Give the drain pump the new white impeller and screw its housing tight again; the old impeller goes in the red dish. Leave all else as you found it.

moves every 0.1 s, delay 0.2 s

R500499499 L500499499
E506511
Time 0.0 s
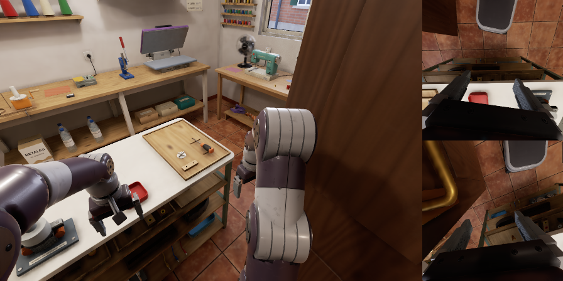C537 R534649369500600500412500452094e529547315 L433637326500600499413500452094e439545266 E471537

E521536
E540566
E553587
E554589
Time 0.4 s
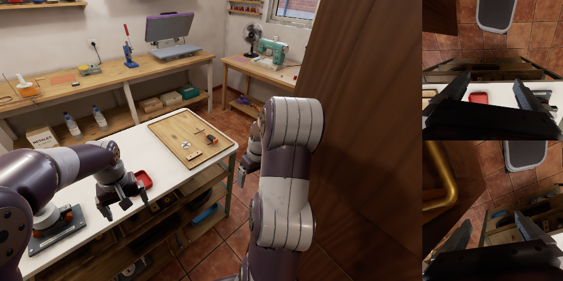C542 R541648368500600500410500456094e533546314 L438635330500600499410499456094e441544269 E474541

E540567
hold
hold
hold
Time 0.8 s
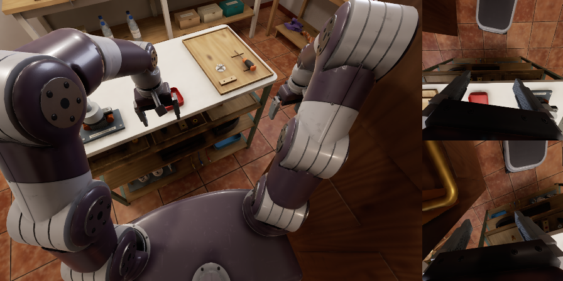C561 R568641361500600500403500475094e550539310 L460628344500600499403499475094e451537285 E485561

hold
hold
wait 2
B503499501
B511497504
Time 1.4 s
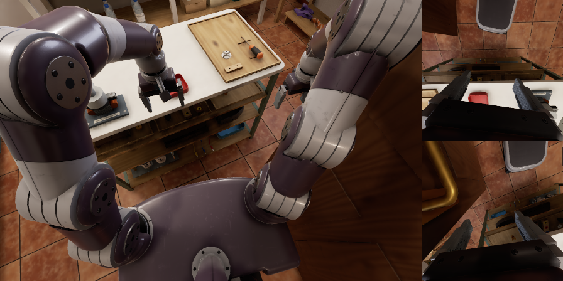C563 R571641360500600500403500477094e551538310 L462628346500600499403499477094e452537286 E487563

R499499500 L499500500 B523495509
B534493513
B544491516
B552489519
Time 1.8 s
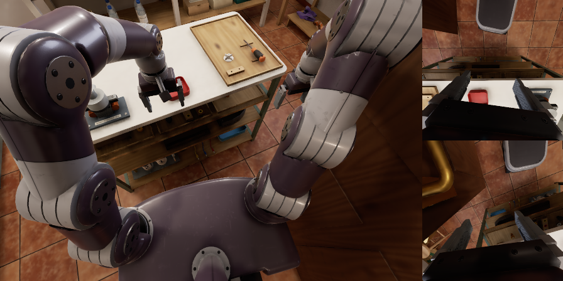C563 R571640361500600501403500477094e551538310 L462627346500600500403500477094e452537286 E487563

B558488522
B561487523
B563486523
B564486524
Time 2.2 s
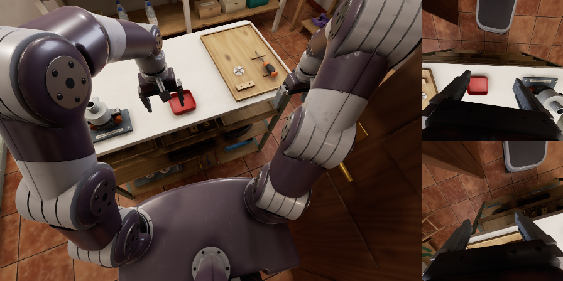C563 R571641360500600500403500477094e552538306 L462628346500600499403499477094e452537283 E487563

B562487524
B558488522
B553489520
B544491516
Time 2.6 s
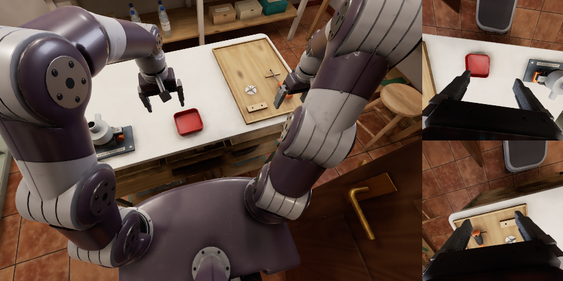C563 R571641360500600500403500477094e552538305 L462628345500600499403499477094e452537283 E487563

B535493513
B524494509
B513497505
hold
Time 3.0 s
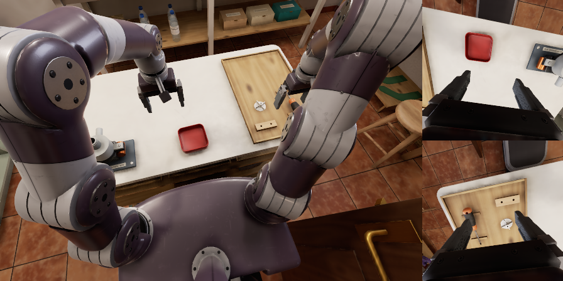C563 R571641359500600500403500477094e551538306 L462628345500600499403499477094e452536283 E487563

hold
hold
hold
hold
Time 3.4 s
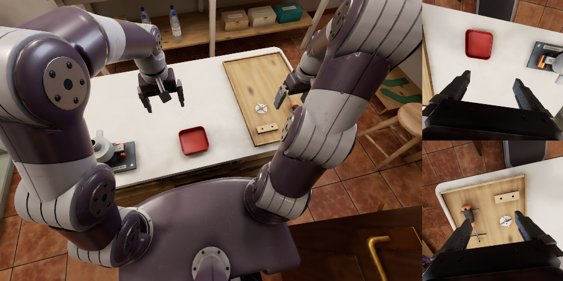C563 R571640360500600501403500477094e551538310 L462627345500600499403500477094e452536286 E487563

hold
hold
hold
R503502506500500500460
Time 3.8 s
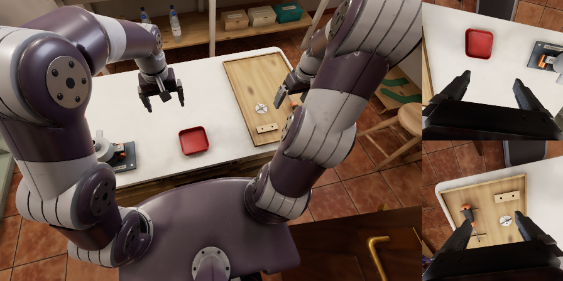C563 R571641360500600500403500477094e551538309 L462628346500600499403499477094e452537286 E487563

R507505515500500500460
R513510527500500500467
R517514536
R519516541
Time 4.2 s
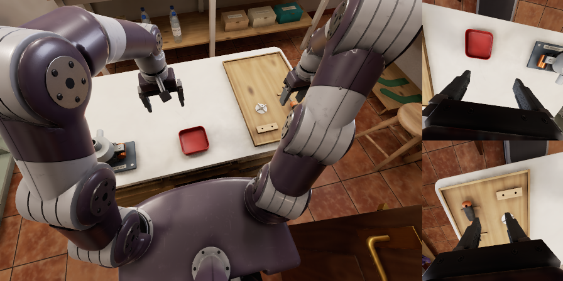C563 R573642365500600500403500477049e553540313 L462628346500600499403500477094e452537286 E487563

R519514539
R515511530501501499500
R510507520
R505502509
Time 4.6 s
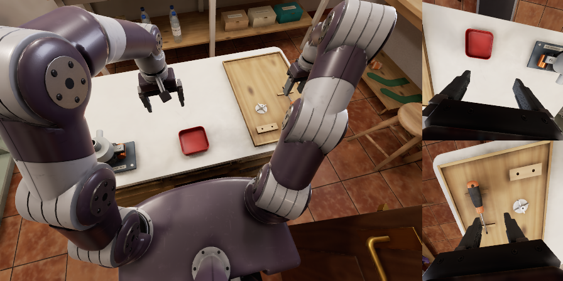C563 R581649381499600499403499477049e558552326 L462628345500600499403499477094e451537286 E487563

R501500502
hold
hold
hold
